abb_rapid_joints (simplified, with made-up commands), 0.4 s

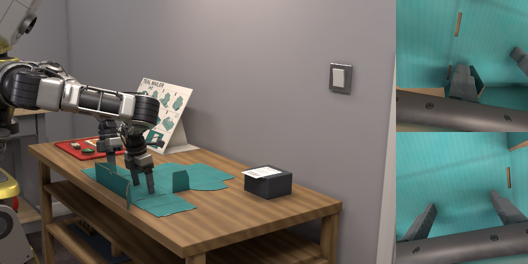R joints 77 26 -106 93 -114 66 -105, 457 -85 816, 18 0 -98, 1 -100 0, 90. L joints 83 30 -112 95 -90 53 -117, 418 67 831, -4 -26 -97, 0 -97 26, 0. Torso joints 441. Base. Camera -422 -1635 1423, 56 79 -23, 82 -58 1
T_ROB_R: MoveAbsJ [77.1,25.7,-106.3,93.2,-114.4,66.2,-104.8], v10, fine, tool0;
T_ROB_R: g_MoveTo 89.9;
T_ROB_L: MoveAbsJ [82.8,30.2,-111.7,95.4,-89.9,52.8,-116.7], v10, fine, tool0;
T_ROB_L: g_MoveTo 0.0;
Set_torso [440.5];
Set_base [0.0,0.0,0.0];

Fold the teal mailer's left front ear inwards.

T_ROB_R: MoveAbsJ [75.7,25.2,-107.2,91.6,-115.1,64.8,-105.8], v30, fine, tool0;
T_ROB_R: g_MoveTo 90.5;
T_ROB_L: MoveAbsJ [80.1,28.7,-110.5,96.2,-88.9,50.4,-116.3], v100, fine, tool0;
Set_torso [439.5];
